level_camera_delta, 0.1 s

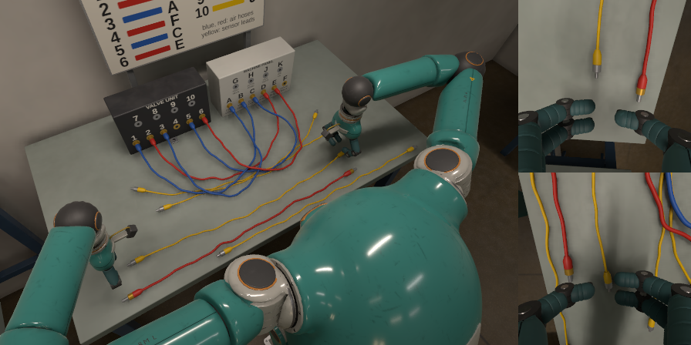R 264 783 622, 6 100 6, -57 -2 82, 21, tips 0 -19 129, 12 18 130, -12 18 130. L -319 782 252, -7 100 -3, 53 1 -85, 21, tips 0 20 130, 12 -18 130, -12 -18 131. Base. Camera 850, 2 83 56, 100 -3 0

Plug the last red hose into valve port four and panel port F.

R500500500500500500501t500500500i500500500m500500500 L500500500500500500501t500500500i500500500m500500500 B489499500
